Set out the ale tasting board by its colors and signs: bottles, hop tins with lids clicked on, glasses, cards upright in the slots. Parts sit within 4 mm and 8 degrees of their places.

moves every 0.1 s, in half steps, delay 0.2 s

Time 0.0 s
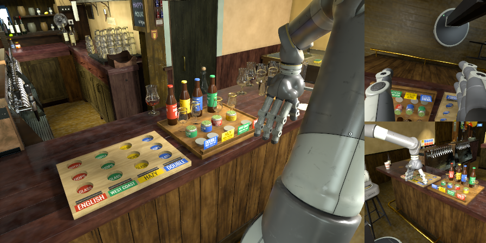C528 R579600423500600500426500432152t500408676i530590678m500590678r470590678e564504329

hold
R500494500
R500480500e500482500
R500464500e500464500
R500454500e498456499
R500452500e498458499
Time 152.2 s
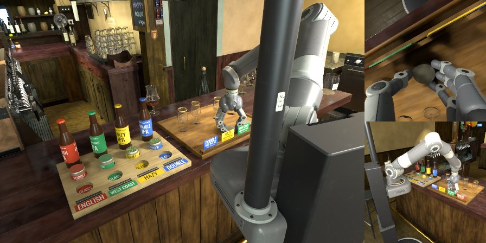C528 R553652516499600500400499492056t500457676i530522678m500536678r470518679e605527452

R500504500t500504500
R498508499r500498500
hold
R500508500
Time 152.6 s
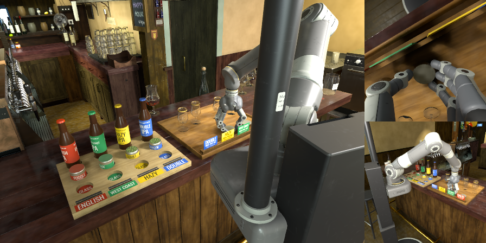C528 R553652516499600500400499492054t500458675i530521678m500536678r470519678e605527452

hold
hold
R498490499
R492474494
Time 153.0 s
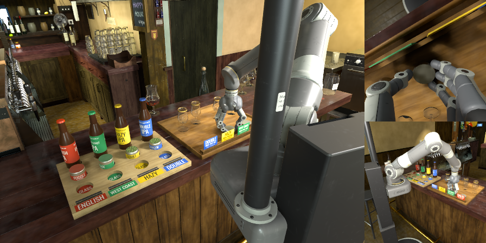C528 R553652516499600500400499492054t500458676i530521678m500536678r470519678e605527452

R471468481500494500500
R449474463500486500500
R428482452500480500500e479482498
R414490443500478500500
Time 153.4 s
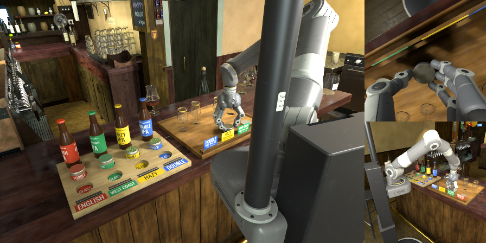C528 R551648514499600500400499490054t500458676i530521678m500536678r470519678e603524451

R412490440500476500500
R410490439500476500500
R410490439499478502500e461492510
R410490439497478501500e461496511
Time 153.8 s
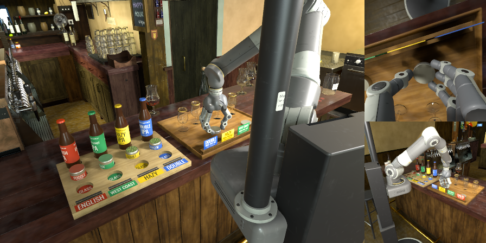C528 R530644500499600500404499472054t500458676i530521678m500536678r470519678e596519451

R412490440499476502500e453496512
R410490439500476500500e452496511
R410490439500476500500
R410490439499478502500
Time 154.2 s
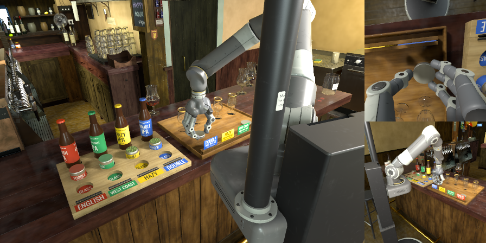C528 R510642487499600500411499455054t500458676i530521678m500536678r470519678e586517453

R412490440499478502500
R412490440500476500500e439508514
R410490439500476500500
R408490442497476501500
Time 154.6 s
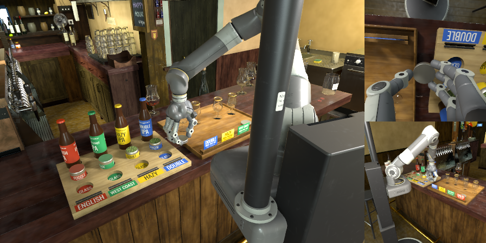C528 R490640473499600500420499440054t500458676i530521678m500536678r470519678e573517455

R404490451499476502500
R402490459499476502500e424522509
R396492474500476500500e421530509
R395492490500476500500e416534507
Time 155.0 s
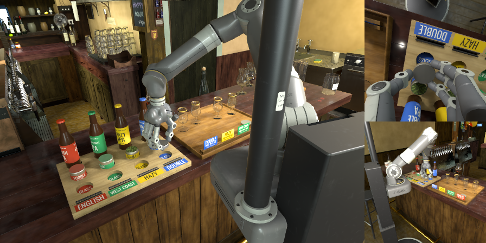C528 R469638461499600499433499426054t500458676i530521678m500536678r470519678e557519457

R401492501499478502500e422534503
R411496509501480503500e430534501
R440508508501486503500
R470518505
